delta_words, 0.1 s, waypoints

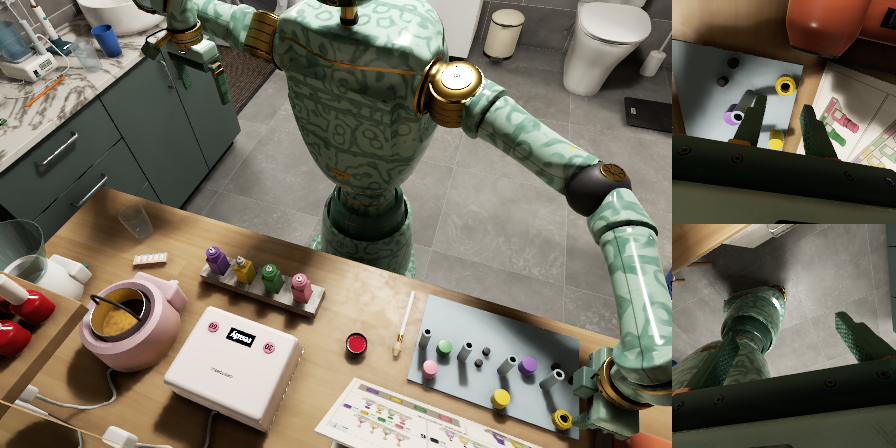R -325 521 809, 0 100 0, -84 0 54, 110. L 373 707 158, 0 100 0, -39 0 -92, 39. Base. Camera 805, -3 79 61, 100 4 0

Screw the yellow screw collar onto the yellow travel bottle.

R right 0 L down 49 near 2 tipaway 0 B500500500
